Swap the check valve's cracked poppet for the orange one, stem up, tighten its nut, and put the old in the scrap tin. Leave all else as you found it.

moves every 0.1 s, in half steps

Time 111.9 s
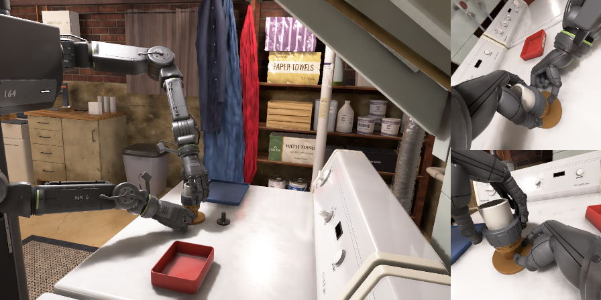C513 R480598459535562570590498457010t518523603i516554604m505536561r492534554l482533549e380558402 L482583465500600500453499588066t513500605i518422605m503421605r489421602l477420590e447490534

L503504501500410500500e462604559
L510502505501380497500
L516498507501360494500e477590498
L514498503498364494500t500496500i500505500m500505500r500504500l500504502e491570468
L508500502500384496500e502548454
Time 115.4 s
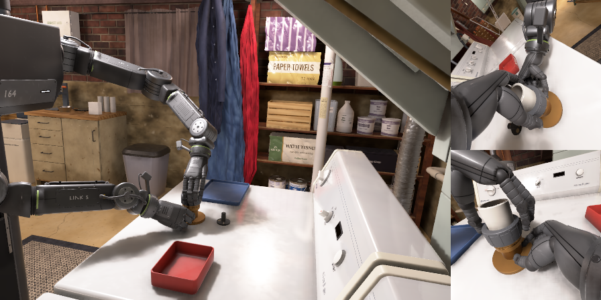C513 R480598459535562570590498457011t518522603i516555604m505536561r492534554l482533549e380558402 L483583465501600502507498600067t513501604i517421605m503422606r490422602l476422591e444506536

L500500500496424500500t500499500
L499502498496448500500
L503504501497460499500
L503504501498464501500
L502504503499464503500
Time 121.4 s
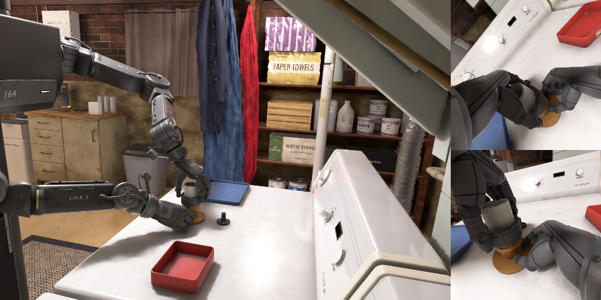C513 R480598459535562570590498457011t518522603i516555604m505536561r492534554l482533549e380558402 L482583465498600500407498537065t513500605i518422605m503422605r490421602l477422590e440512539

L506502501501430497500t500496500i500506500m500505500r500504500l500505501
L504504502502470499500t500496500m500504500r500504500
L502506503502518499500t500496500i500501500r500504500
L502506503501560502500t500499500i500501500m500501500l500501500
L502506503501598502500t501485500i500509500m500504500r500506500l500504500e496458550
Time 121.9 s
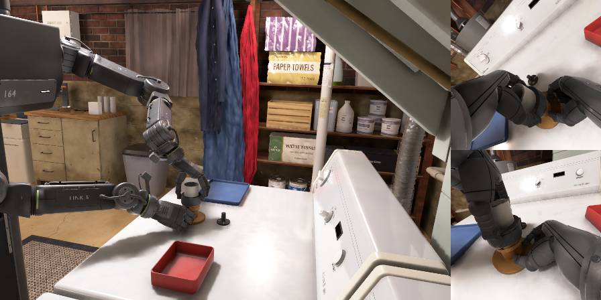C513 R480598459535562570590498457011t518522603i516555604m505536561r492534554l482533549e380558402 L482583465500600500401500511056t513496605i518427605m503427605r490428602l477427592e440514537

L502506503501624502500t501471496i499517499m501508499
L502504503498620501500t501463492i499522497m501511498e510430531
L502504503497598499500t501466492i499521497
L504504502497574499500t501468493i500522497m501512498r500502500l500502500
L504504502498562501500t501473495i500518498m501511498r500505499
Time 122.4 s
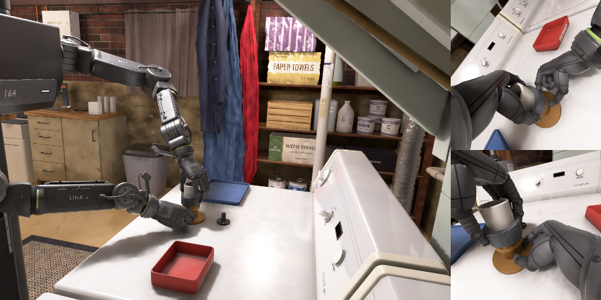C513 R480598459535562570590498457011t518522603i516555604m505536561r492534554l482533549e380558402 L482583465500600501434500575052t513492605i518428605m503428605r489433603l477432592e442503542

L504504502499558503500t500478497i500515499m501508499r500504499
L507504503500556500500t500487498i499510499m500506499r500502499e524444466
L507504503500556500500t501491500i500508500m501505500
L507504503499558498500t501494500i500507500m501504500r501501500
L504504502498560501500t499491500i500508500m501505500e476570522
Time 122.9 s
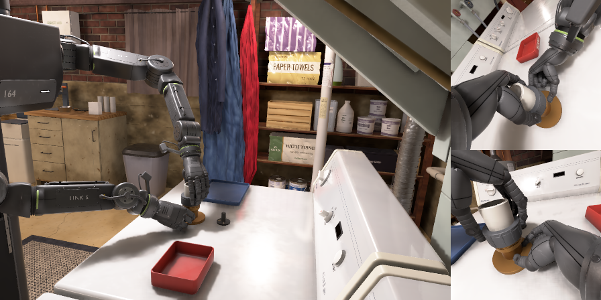C513 R480598459535562570590498457011t518522603i516555604m505536561r492534554l482533549e380558402 L482583465500600501468499595054t514494605i518428605m503428605r489434602l477433592e445498538

L505504504498562501500t498486499i499510499m500505499r500502500
L505504504498576501500t499478497i499514499m500507499
L505504504500604500500t499476497i499515499m500508499r500503500
L504504502498616501500t499488500i500507500m500504500r500501500
L504504502498608501500t500501500i500501500m501500500r501500500
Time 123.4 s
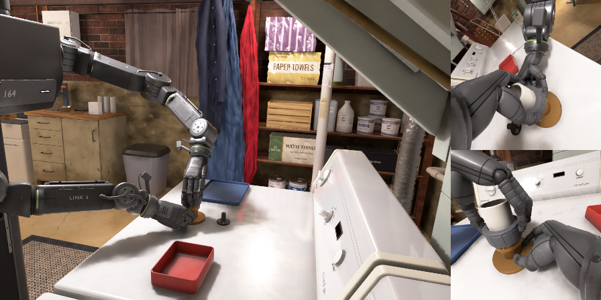C513 R480598459535562570590498457011t518522603i516555604m505536561r492534554l482533549e380558402 L482583465501600501526499597053t514493605i518428605m503428606r489434602l477433592e443510533

L504504502498576501500t500502500i500499500m500499500r500499500l500499500
L504504502498538501500t500502500i500499500m500498500r500498500l500498500
L504504502501492502500t499502500i500498500m500498500r500497500l500497500
L502504503501448502500t499503500i500498500m500497500r500496500l500496500e493486552
L504504502503410501500t499504500i500495500m500496500r500491500l501494500
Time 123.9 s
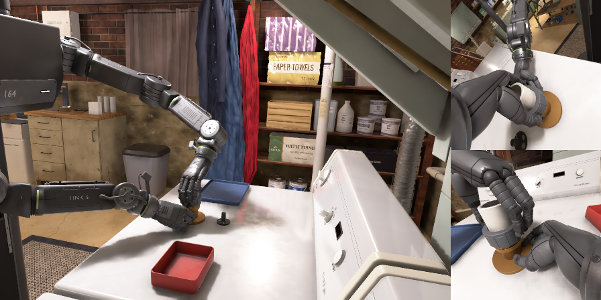C513 R480598459535562570590498457011t518522603i516555604m505536561r492534554l482533549e380558402 L482583465500600500547500589059t514497605i518425605m503425606r490431602l476430592e444512527

L504504502502380499500t499503500i500496500r500490500l501493499
L503504501499376498500e493436575
L500502500496390498500l500495498
L500502500494412499500
L497502499494426502500l500498500e512438504
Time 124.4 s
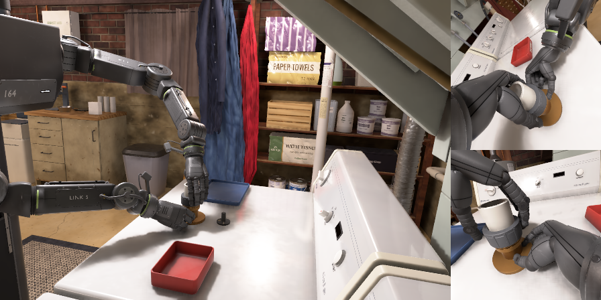C513 R480598459535562570590498457011t518522603i516555604m505536561r492534554l482533549e380558402 L483584466501600502472498596066t513500605i518421605m503422606r490421602l477421590e444501539

L496504498495428503500l500499500e495492518
L498504497497412502500
L504504500500392500500
L513500501500370496500
L515498502498358494500i500502500m500501500r500502500l500501501e483578473
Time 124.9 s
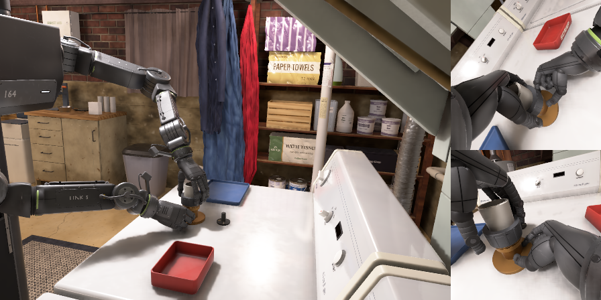C513 R480598459535562570590498457011t518522603i516555604m505536561r492534554l482533549e380558402 L481584465498600501421497562066t513500605i518421605m503422606r490421602l477420590e440509542

L513500501498370494500t500496500i500505500m500504500r500505500l500504502e494560457
L508500502500392496500r500505500e503542448
L506504501501430497500i499505500m500505500r500505500l500504501
L504504502502462499500t499497500i500504500m500505500l500504501
Lt499496500i500503500r500502500
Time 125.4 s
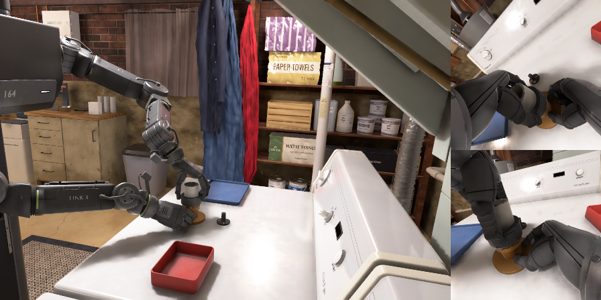C513 R480598459535562570590498457011t518522603i516555604m505536561r492534554l482533549e380558402 L483583465500600500400500498057t513496605i518427605m503427606r490428602l478428592e440518535

Li500499500m500500499
Lt501491500i499505500m500503499r500505500l499501499
Lt502477498i499513499m500508499l499501499
Lt503464492i499521497m500512498l499500498
Li499521497
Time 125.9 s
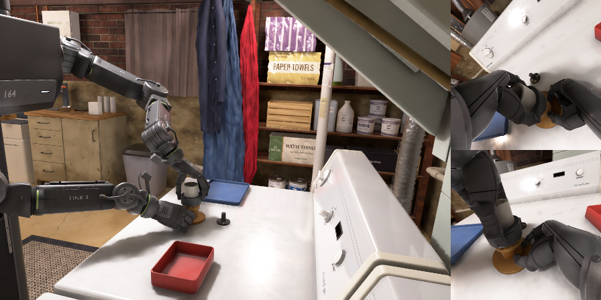C513 R480598459535562570590498457011t518522603i516555604m505536561r492534554l482533549e380558402 L482583465500600500400500496052t513493605i518428605m503428605r490433602l478433594e440518534

L507506503t502467493m501513498r500502500l499501498
L510508505t502472495i499518498m501511498
Lt501479497i499514499m501508499r500502500
L510508505t501484498i499510499m500506499
Rt495494502i497508502 Lt500486499i499508500m500505500
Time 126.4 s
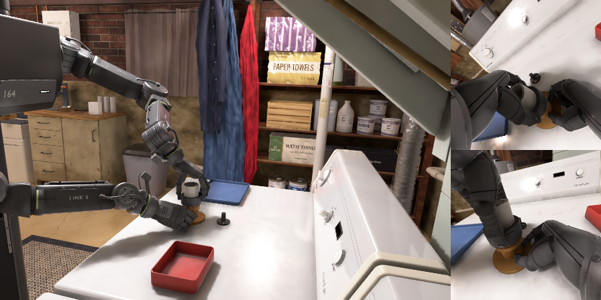C513 R479598459535562570590498457011t518522603i516555604m505536561r492534554l482533549e380558402 L483583465500600500400500496053t513494605i518429605m503429605r490434602l477434592e440518534

Lt500488500i499506500m500504500
Rt495496501i497505501 Lt500489500i499505500m501502500
hold
Lt500483499i499507500m500504500
L502506503500506500500t500477498i499510499m500505499
L502506503500520500500
L502508503498550501500t500480498i499509499
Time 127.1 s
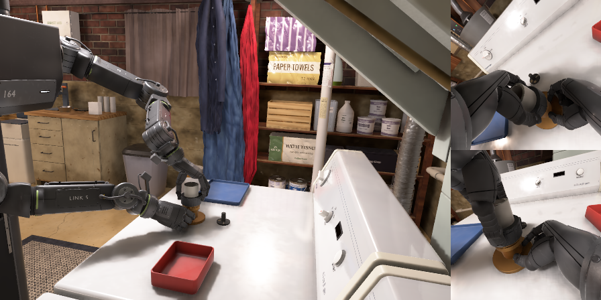C513 R479598459535562570590498457011t519523603i517556603m505536561r492534554l482533549e380558402 L483583465501600500400501502053t514495605i518429605m503429605r490435602l477434592e440518535

L502508503499582503500t499482498e498462546
L502508503499614503500t499483499e501442554
L502508503501626502500t498485499i499509500m501505500e508430542
L502508503498614501500t498487500i499509500e513430525
L502508503498594501500e519430504
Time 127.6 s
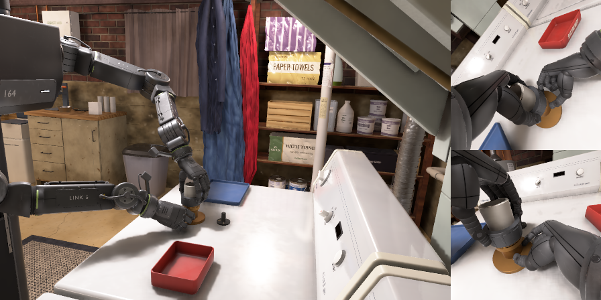C513 R479598459535562570590498457011t519523603i517556603m505536561r492534554l482533549e380558402 L482583465500600501423499564053t513494605i518428605m503428605r489434602l477434592e440508542

L502508503498578501500t498487499r500502500e527426483
L503508505498572501500t499482498i500513499m500508499e528430473
L506508506500568500500t500477497i500515499m500510499r500504499e516466480
L508506505500568500500t501478497e498518497
L506506506500568500500t500480498i499514499m501509499e482558509
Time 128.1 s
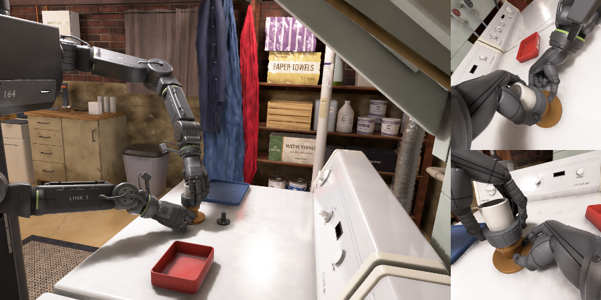C513 R479598459535562570590498457011t519523603i517556603m505536561r492534554l482533549e380558402 L482583465500600501464499593052t514493605i518428605m503428606r489436602l477434592e444499539

L505506504498570501500t498482498i499512499m501508499r501501500e481570503
L504508507498584501500t497484498i499511499m501507499
L506508506498608501500t497486499i500510500
L503506505498618501500t498493500i500506500m500504500r500501500
L505506504497610502500t500501500i500501500m500501500r500501500
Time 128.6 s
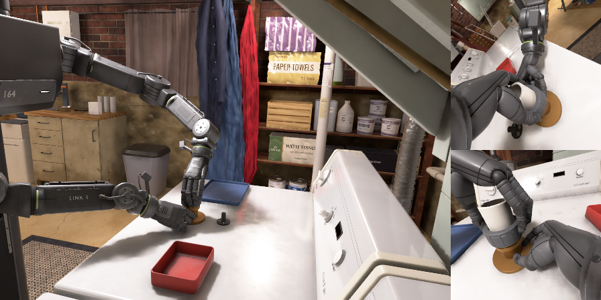C513 R479598459535562570590498457011t519523603i517556603m505536561r492534554l482533549e380558402 L482584465501600501525499597053t514493605i518427605m504427606r490435602l477434592e443512534

L504506502498578504500t500502500i499500500m500501500r499500500l500499500
L504506502499538503500t500502500i500499500m500499500r500499500l500498500
L502506503501492502500t500502500i500499500m500499500r500498500l500497500e501490509
L502506503502448499500t500503500i500498500m500498500r500497500l500496500e492484555
L502506503502410499500t499505500i500496500m500495500r501491500l500491499
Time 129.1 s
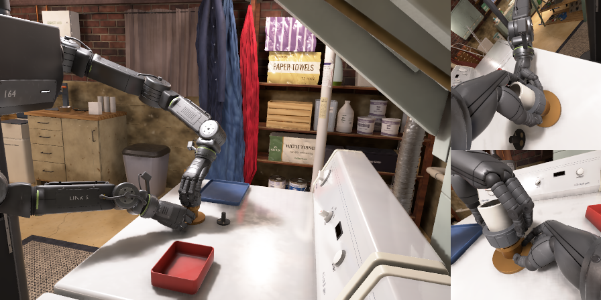C513 R479598459535562570590498457011t519522603i517555603m505536561r492534554l482533549e380558402 L483584466500600501541499591060t514497605i518423605m503424606r489432602l476429592e444513527

L505506504502380499500r501487500l500490498
L503504501497372499500r500490500e491448579
L502500499494384499500t499501500m500500499
L498500497493400500500i500501500e504442533
L497502495494412502500e490486530
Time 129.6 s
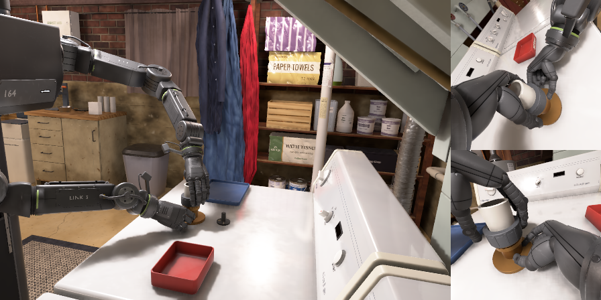C513 R479598459535562570590498457011t519522603i517556603m505536561r492534554l482533549e380558402 L483584466500600502464498593066t513500605i518421605m503421605r489421602l476421590e442504541

L498504497497404502500
L502504496497386499500
L510500501498368497500
L514498500498356494500i500502500m500502500r500501500l500503501
L513498501498366494500t500496499i500506500m500506500r500505500l500507502
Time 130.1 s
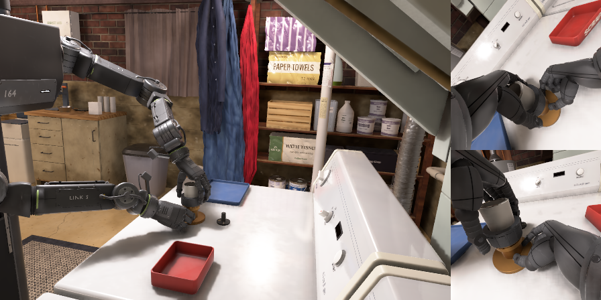C513 R479598459535563570590498457011t519522603i517556603m505536561r492534554l482533549e380558402 L482584465498600500407498538065t513500605i518423605m503422605r489421602l476422590e437516543

L510502501500388496500
L506504501501430497500t500496500i500505500m500505500r500505500
L503506501502470499500t500497500m500501500r500504500
L504506502502518499500t501482500i499509500m500504500r500507500l500504500e502488511
L504506502500558500500t502469496i499516499m500507500
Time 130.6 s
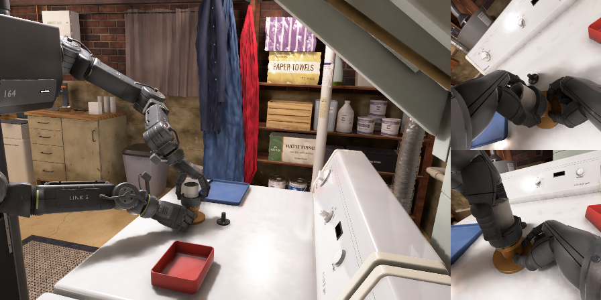C513 R479598459535562570590498457011t519522603i517556603m505536561r492534554l482533549e380558402 L483584465500600500400500506053t513495604i518428605m503428605r489430602l477430592e436523536

L504506502501596502500t502465493i499519498m500509499
L502508503501624502500t501469494i500517498m500507499e509436551
L502508503499628503500t501472495m501508499r500502500l500502500e517424539
L502506503498618501500t501478497i500514499m501507499e527418516
L502506503497604502500t501485499i500512500m501506500
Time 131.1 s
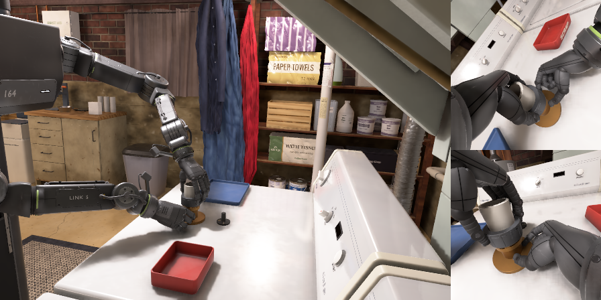C513 R479598459535563570590498457011t519522603i517556603m505536561r492534554l482533549e380558402 L482584465500600501434499575052t512492604i518427605m503427605r489433602l476433592e439511544

L505506504498596501500t501491500i500509500m500504500
L508506505498590501500t502494500i500508500
L508506505499588498500t502495500i500507500m501504500e499528484
L507506503498594501500t501491499i500511499m501506499r501502500
L504506502498612501500t499483498i499515499m501508499r501503500
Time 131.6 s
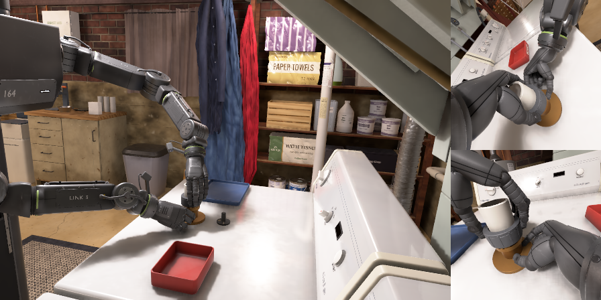C513 R479598459535562570590498457011t519522603i517556603m505536561r492534554l482533549e380558402 L483584465501600502492498600053t514493605i518426605m503427605r489435602l476433592e441508540

L502506503497624502500t499487499i499512500m500506499r500502500
L502504503497616502500t500497500i500503500m500502500r499500500
L502504503497592502500t500502500i500499500m500499500r499498500l500499500
Lt500502500i500499500m500499500r500497500l500498500
L501504502499512503500t500503500i500499500m500498500r500497500l500497500
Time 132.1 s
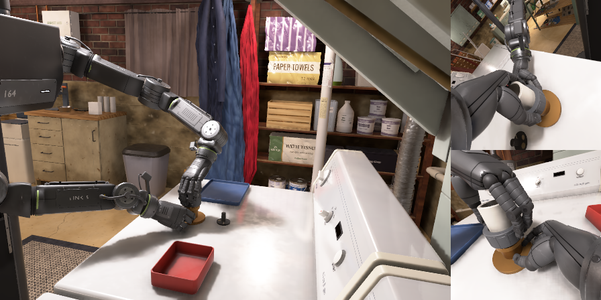C513 R480598459535562570590498457011t519522603i517555603m505536561r492534554l482533549e380558402 L483584466501600500554500584057t514494605i517424605m503425605r489433602l476432592e444515526

L503504501501466502500t500503500i500498500m500498500r500497500l500497500e495490534
L504506502501426502500t500506500i501496500m501495500r500493500l500493500
L504506502502390499500t499505500i500497500m501497500r501489500l501492499e481470597
L504504502500372500500i500499500r501491500
L503502501497376499500l500496498
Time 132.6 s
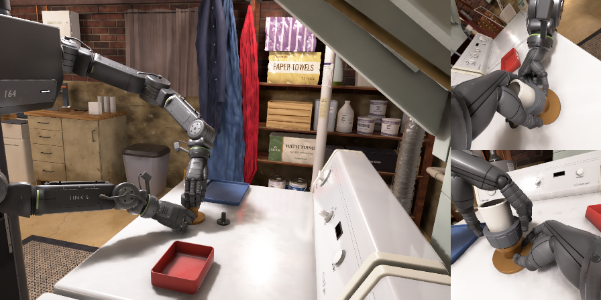C513 R479598459535562570590498457011t519522603i517555603m505536561r492534554l482533549e380558402 L483585466500600503497497600066t513500605i518421605m504421605r489421603l477422591e442512537

L499500498494390499500
L497502495493402500500e491480534
L496502493496398500500e473532531
L501504494496384500500e462570522
L509502499498368497500
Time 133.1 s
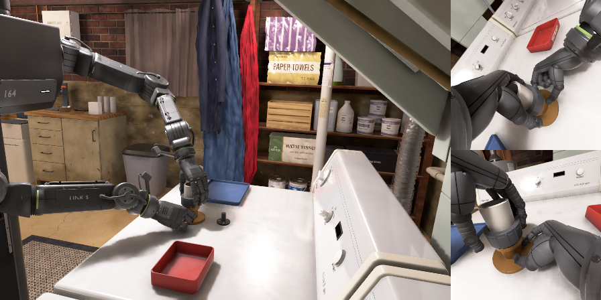C513 R479598459535562570590498457011t519522603i517556603m505536561r492534554l482533549e380558402 L481585465498600502430497572067t513500605i518421605m504421605r490421602l477423591e438511544

L513500501498356494500i500502500l499500500e479576471
L513500501498364494500t500495500i500507500m500505500r500504500l500504501e493558452
L510500501500386496500e504540446
L507502500501422497500t500495500i500506500m500505500r500504500l500502500
L504504502502456499500t500495500m500505500r500504500
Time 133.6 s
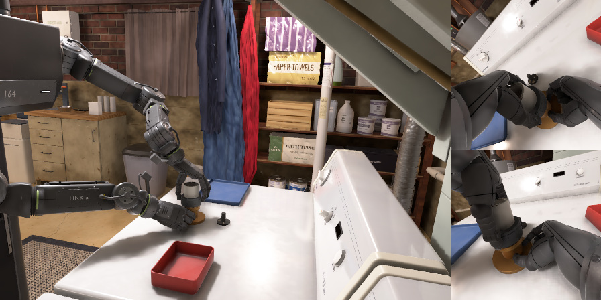C513 R479598459535562570590498457011t519522603i517556603m505536561r492534554l482533549e380558402 L483584465500600499400500501057t512497604i518428605m504426605r490425602l478430593e436523537

Lt500491500i500505500m500502500r500508500l499501499
Lt502476498i499512500m500504500l499500499
Lt504464493i499519498m500507499l499500498
Ll499498498
L506506501t504470495m500508499r500503500l499501498
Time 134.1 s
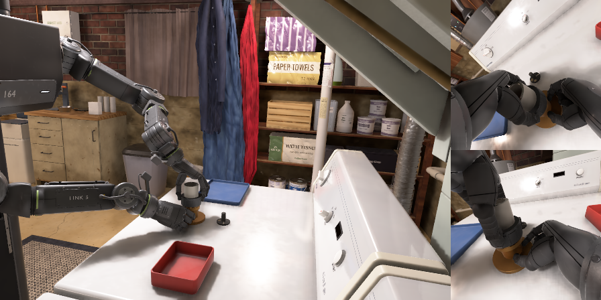C513 R479598459535562570590498457011t519523603i517556603m505536561r492534554l482533549e380558402 L482584465500600500400500496052t512493605i518428605m504429605r490432602l477432592e436524535

L504504500500506500500t503475496i499516498m500507499
L503504498500518500500t503480498i499513499m500505499l500501500
L503504498500546500500t503484499i500511500m500503500
L503506498501578502500t502488499i500509499
L502506499499610503500t502489500i500509500e504446554
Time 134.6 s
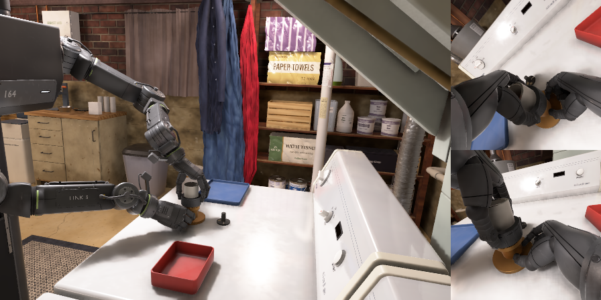C513 R479598459535563570590498457011t519523603i517556603m505536561r492534554l482533549e380558402 L482584465500600501403500523053t512494605i517428605m503428605r490435602l477433592e436522538

L502506499499628503500t502488499i500510499
L500506500498626501500
L501506502498614501500t503484499i500512499m501505499
L501506502498602501500t503485499r500502499
L504504502498594501500t504486499m501505499
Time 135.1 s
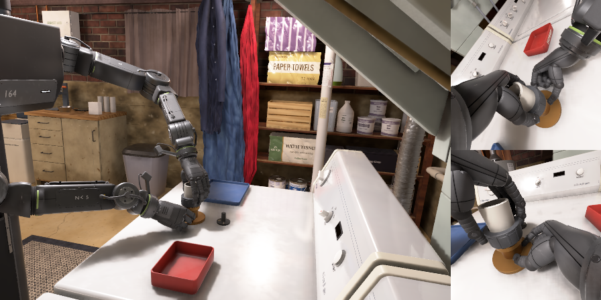C513 R480598459535562570590498457011t519522603i517555603m505536561r492534554l482533549e380558402 L482584465500600501451499587053t511494604i517428605m503428605r489435602l477433592e440508543

L506504501498590501500t504487500i501511500
L504504502498590501500t503488500m501504500
L503504501498606501500r500501500
L501504502498624501500t500488500i500511500
L501504502497622502500t500495500i500505500m500502500
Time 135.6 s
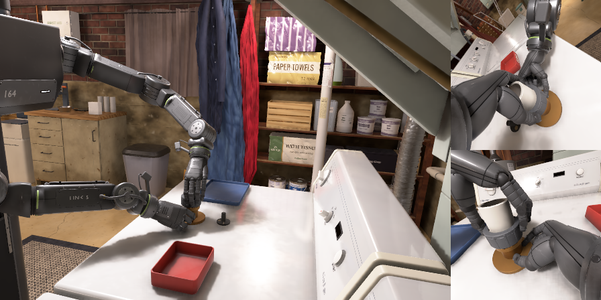C513 R479598459535562570590498457011t519522603i517555603m505536561r492534554l482533549e380558402 L483584465501600501511499599053t514493605i518427605m504428605r489436602l477433592e442512536

L500504500497606502500t500501500i500501500m500500499r500499500
L501504502498568501500t500502500i500499500m500499500l500499500
L501504502500530500500t501502500i500499500m500498500r500498500l500498500
L502504503500482500500t500502500i500498500m500498500r500497500l500497500
L504504502501440502500t500503500i500496500m500496500r500496500l500495500
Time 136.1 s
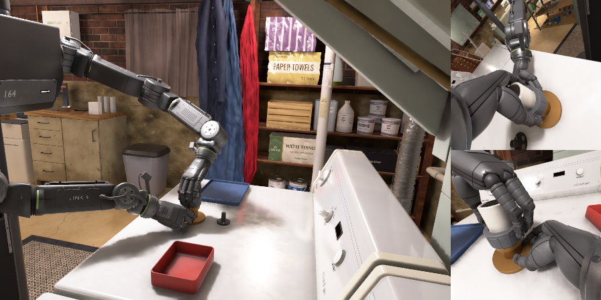C513 R480598459535562570590498457011t519522603i517555603m505536561r492534554l482533549e380558402 L482584465500600500549500587059t514497605i518425605m503425605r489433602l477430592e443515526

L504506502501402502500t499504500i500496500m500496500r500490500l500490499e481478590
L504506502502376499500r500489500l500491498
L503504501499372498500m500498500
L500502500497380499500
L498500497493394500500t499500500e491476541
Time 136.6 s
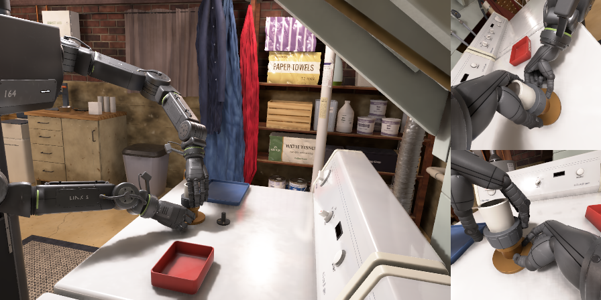C513 R479598459535563570590498457011t519522603i517555603m505536561r492534554l482533549e380558402 L483585466500600503471497596066t513500605i518422605m503421605r489421602l477420590e441508540

L497502495494394502500e474528533
L498502494494382499500
L506500498498364497500
L512500500498352494500e475580471
L512498500498360494500t500497500i500505500m500505500r500506500l500503501e492560450
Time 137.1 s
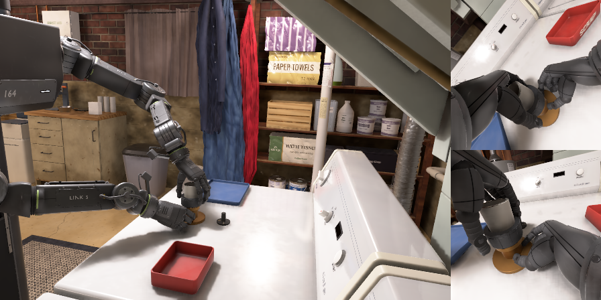C513 R479598459535563570590498457011t519522603i517556603m505536561r492534554l482533549e380558402 L482585465498600501414498550066t513500605i518422605m503421605r489421602l477420590e435519543

L510500501498384494500e503542444
L507502500500422496500t500497500i500505500m500505500r500506500l500503501
L504506502502462499500t500497500i500504500m500504500l500505501
L504506502501508502500t500497500
L503506501501552502500t500497500i500501500
